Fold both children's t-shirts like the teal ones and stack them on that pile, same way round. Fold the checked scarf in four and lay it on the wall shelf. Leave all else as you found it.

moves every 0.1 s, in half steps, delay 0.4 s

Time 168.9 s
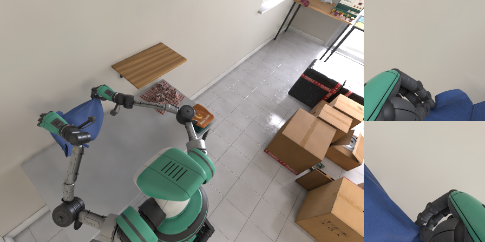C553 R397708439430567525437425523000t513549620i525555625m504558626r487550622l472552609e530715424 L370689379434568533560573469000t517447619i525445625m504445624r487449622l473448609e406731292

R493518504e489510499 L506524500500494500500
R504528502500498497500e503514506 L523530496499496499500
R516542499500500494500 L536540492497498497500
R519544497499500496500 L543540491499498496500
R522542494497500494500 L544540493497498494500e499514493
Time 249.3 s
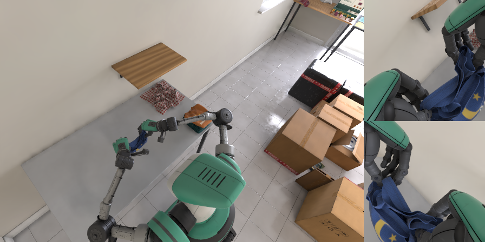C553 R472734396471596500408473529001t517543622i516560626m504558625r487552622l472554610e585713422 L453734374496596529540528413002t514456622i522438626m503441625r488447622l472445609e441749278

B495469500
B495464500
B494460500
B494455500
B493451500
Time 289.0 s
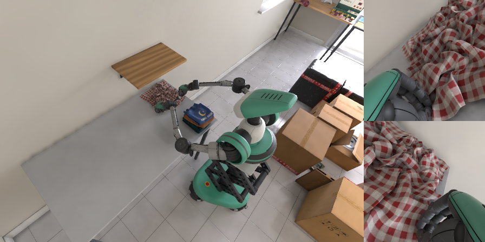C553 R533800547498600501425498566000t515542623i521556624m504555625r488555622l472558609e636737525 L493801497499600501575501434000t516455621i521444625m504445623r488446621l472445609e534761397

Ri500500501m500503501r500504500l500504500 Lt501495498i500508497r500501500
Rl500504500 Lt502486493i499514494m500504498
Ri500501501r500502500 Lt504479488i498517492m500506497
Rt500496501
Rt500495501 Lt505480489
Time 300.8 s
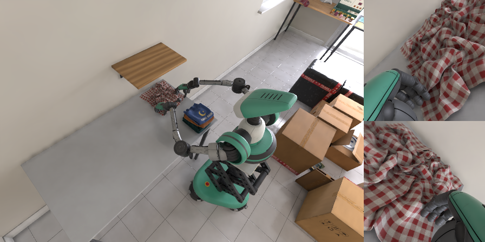C553 R531799545499600501410499544055t515512624i521582625m504582625r487583622l473584609e637738525 L494799492500600500569500428035t514478625i522428625m504428626r488428622l472426609e532761392

hold
R500504500 L501504499
R500508500 L501508499
R501512499 L500512500
R500512500 L500514500
R500514500 L500512500
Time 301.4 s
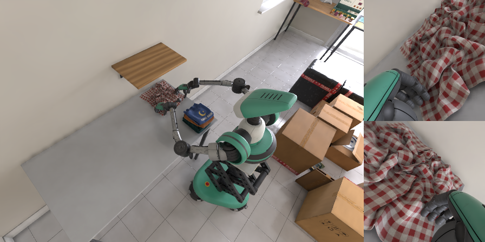C553 R531799545499600501410499544057t515511624i521582625m504583625r487583622l473586609e637738525 L494799492500600500569500428035t515478625i521428625m504428626r488428622l472426609e532762392

L500514500
R500512500m501501500 Lm500501500
Rt501499500 L500514500499500499500t501500500m500501499
hold
hold
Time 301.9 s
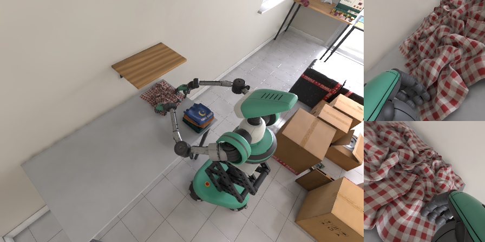C553 R531800545499600501410499544056t514511624i521582625m504583625r487583622l473586609e636739525 L495801492499600501569501428035t514478624i521428625m504428626r488428622l472426609e533762392

Rt502499501 Lt502500500
hold
Rm500500501 L499512499m500499501
Rt502498501m499500501
Li500501500
R500510500t502498500 L499512501
Lt502500501
hold
Rt502498500
hold
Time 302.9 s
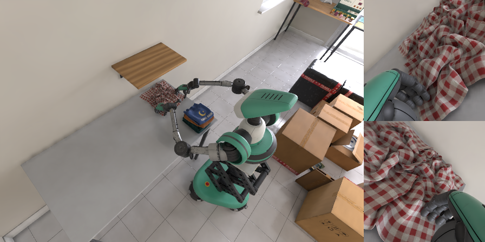C553 R531800545499600501410499544056t514511625i521582625m504583626r487583622l473586609e636739525 L495801492500600501569501428034t514478624i521428625m504429625r488428622l472426609e533762392

Rm500501500 Lt503500500
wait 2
L500514500499500499500i500499500
R500512500499500499500 L500512500496500496500
Rm500500499 L500512500495500494500
R500512503 L500512500495500494500t500499500
R500512503500500497500t501499500 L500514500t498500500
R500512500 L500514500m500499500
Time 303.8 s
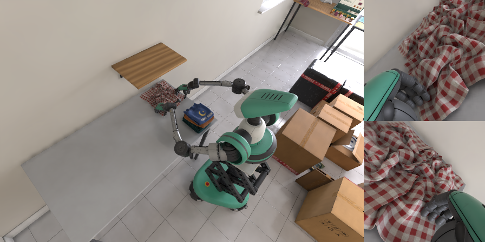C553 R531800545499600501410499544057t515510625i521582625m504583625r487583622l473586609e637739525 L494801492501600500569499428034t515478624i521429625m504429625r488428622l472426609e533762392

Rm500500501
R500512500499500499500
Lm499498501
hold
Rt500500499i500501500
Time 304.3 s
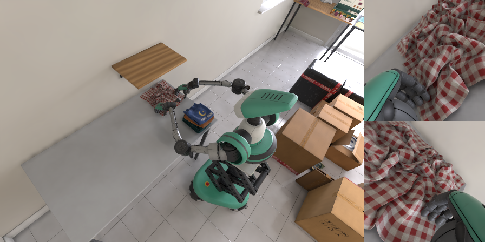C553 R531800545500600500410500544058t516510624i521583625m504583625r487583622l473586609e636739524 L494801492503600498569497428034t516478625i521429625m504429625r488428622l472426609e533762394

Rm501500501 L500512500m500498501
Rt500501500 Li500498501
Rt499501500
hold
Rm500501501
hold
Lm501498501
R500512500499500499500t500502501i500499500m500500501r500499500l500499500 L500514497499500501500t500499500i501500501m501500501r500501500l500501500
R500514500t500504500r500494500l500494500 Lt500496499i500502500r500506500l500506500
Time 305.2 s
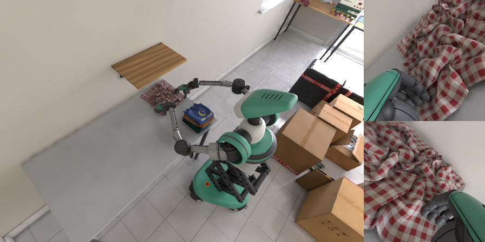C553 R531800545499600500410499544057t515511624i521583625m504583625r487583622l473586609e636739524 L494801492503600498569497428034t515478625i521429625m504428625r488428622l472426609e533762394

Rt500509500i500496500m500498500 Lt500491498i500504499m500502499
R500514500t500513499i500494500m500497500 L500514500i500505499m500503499r500505500l500505500
Rt501514499i500493500m500496500r500498500l500498500 Lt500495499
R500512500t501513499i500494500m500496500r500497500l500497500 Lt500494499i500504499m500502500
Rt501510499i500493499m500494500r500495500l500495500 Lt500493499i500504499m500502500r500501500l500501500
Ri500493499m500494500r500494500l500495500 Lt500493499i500505500m500502500r500502500l500502500
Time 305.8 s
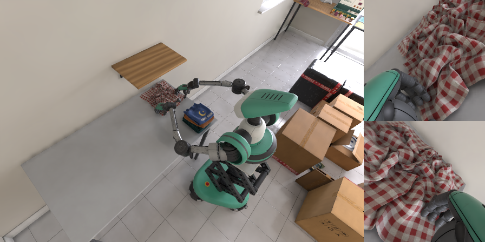C553 R531800545499600500410499544054t515513624i521581625m504582625r487578622l473580609e636739525 L494801492501600499569498428027t516472623i521431625m504429625r488433622l472432609e533762393

R503512500m500495500r500495500l500495500 L501512499i500504500m500502500
Rt500503500i500495500m500496500r500496500l500496500 Lt500496499i500504500m500502500r500503500l500503500
Rm500497500r500496500l500496500 Lm500503500r500503500l500503500
Rt500505499i500496500m500496500l500497500 Lt500497499i500503499r500503500
Ri500496500m500496500r500497500l500497500 L500514500499500499500i500502500l500502500
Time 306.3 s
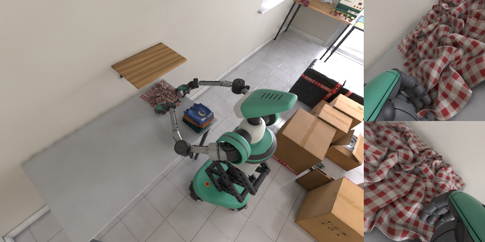C553 R531800545499600500410499544029t516529623i521571624m504574624r487571622l472574609e636740525 L494801492501600499569498428012t516463622i521438624m504434624r488436622l472434609e533762393

R503514500t500505499i500495500m500496500r500497500l500497500 Lt500498500m500501500
Rt500504499i500495499m500497500l500497500 Lr500501500
Rt500504499m500497500r500497500l500497500 Lt500498500i500501500m500501501r500502500l500501500
R500512500t500504499i500497499m500497500l500497500 Ll500502500
R500512500i500498500r500498500 Li500502500
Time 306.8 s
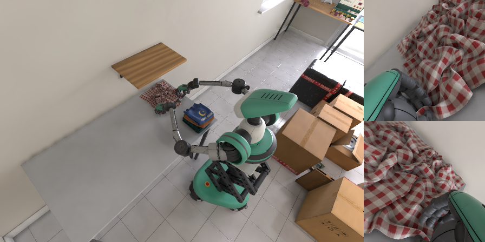C553 R531800545499600500410499544019t516534622i521567624m504569624r487567622l472569609e636740525 L494801492501600499569498428004t516459621i521442623m505438623r488439622l472438609e533762393

Lt500498499r500501500
Ri500498500m500499501r500498500l500499500 Lt500497499m500500501r500501500
Rt500502500l500499500 Lm500501500l501501500
R501514499i500498500m500499501l500498500 Li500502500r500501500
Ri500498500m500499501r500499500
Rt500502499r500499500 Lr500501500l500501500
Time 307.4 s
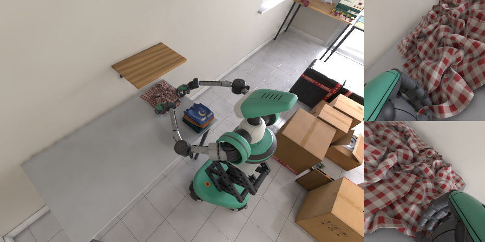C553 R530800545499600500410499544009t516539621i521562623m504563624r488562622l472564609e636740525 L494801492501600499569498428002t516458621i521443624m505440624r488442622l473440609e533762393

Rt500503499i500497500m500499500r500498500l500499500 Lt501497499
hold
R503512500
Rl501499500
Rt500502500i500498500m500499501r500499500
hold
R500514500t500502500m500499501l500499500
Ri500498500m500499501r500499500l500498500
Rt500502500r500498500 Li500502499
R503514500t500503500i500498500m500499501 Lt500496499
Ri500498500r500498500l500499500
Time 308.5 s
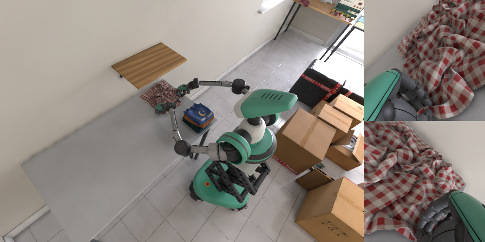C553 R530800545499600500410499544002t516542621i521558624m504560624r488559622l473561609e636740524 L494801492502600499569498428002t516458621i521443624m505441624r488443622l473441609e533762393

Rt500503499m500499500l500498500
Rt500503499i500497499m500498500r500498500
Rl500498500
Ri500498500
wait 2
Rt500503499i500498499m500499500r500499500l500499500
hold
